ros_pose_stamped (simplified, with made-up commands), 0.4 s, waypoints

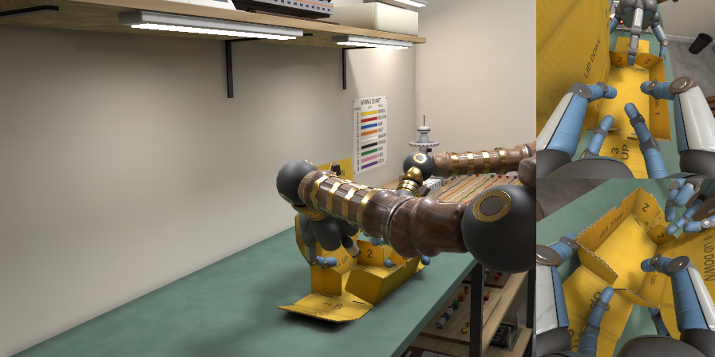R 694 -98 50, 7 77 -64, 100 -7 3, 169, tips 0 -109 176, 50 0 179, 0 80 181, -37 -9 180. L 702 80 112, 0 -78 -63, -64 -48 60, 80, tips 0 49 179, 35 0 179, -2 -50 179, -10 0 179. Base. Camera 202 1202 472, 52 -84 -17, -85 -53 -3
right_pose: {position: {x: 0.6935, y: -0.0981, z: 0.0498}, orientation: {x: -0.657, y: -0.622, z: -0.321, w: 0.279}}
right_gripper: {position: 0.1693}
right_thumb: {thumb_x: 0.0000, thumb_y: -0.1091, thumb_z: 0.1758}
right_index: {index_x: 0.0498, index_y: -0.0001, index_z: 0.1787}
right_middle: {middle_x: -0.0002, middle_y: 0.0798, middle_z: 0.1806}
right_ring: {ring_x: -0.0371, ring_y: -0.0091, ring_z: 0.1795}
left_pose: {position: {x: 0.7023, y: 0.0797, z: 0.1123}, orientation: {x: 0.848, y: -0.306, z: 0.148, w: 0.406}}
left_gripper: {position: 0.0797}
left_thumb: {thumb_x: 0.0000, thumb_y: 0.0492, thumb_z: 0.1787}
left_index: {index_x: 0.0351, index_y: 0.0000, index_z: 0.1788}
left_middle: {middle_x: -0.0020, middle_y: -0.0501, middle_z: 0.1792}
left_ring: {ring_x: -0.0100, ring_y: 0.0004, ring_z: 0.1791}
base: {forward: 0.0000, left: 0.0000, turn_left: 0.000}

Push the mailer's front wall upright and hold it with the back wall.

right_pose: {position: {x: 0.6931, y: -0.0977, z: 0.0466}, orientation: {x: -0.659, y: -0.618, z: -0.322, w: 0.283}}
right_gripper: {position: 0.1389}
right_thumb: {thumb_x: 0.0000, thumb_y: -0.0790, thumb_z: 0.1810}
right_index: {index_x: 0.0500, index_y: -0.0003, index_z: 0.1787}
right_middle: {middle_x: 0.0000, middle_y: 0.0783, middle_z: 0.1802}
right_ring: {ring_x: -0.0447, ring_y: 0.0001, ring_z: 0.1826}
left_pose: {position: {x: 0.7032, y: 0.0795, z: 0.1090}, orientation: {x: 0.848, y: -0.303, z: 0.144, w: 0.411}}
left_gripper: {position: 0.0887}
left_thumb: {thumb_x: 0.0000, thumb_y: 0.0487, thumb_z: 0.1786}
left_index: {index_x: 0.0345, index_y: 0.0000, index_z: 0.1788}
left_middle: {middle_x: -0.0054, middle_y: -0.0591, middle_z: 0.1800}
left_ring: {ring_x: -0.0099, ring_y: 0.0004, ring_z: 0.1791}
base: {forward: -0.0001, left: 0.0001, turn_left: 0.000}
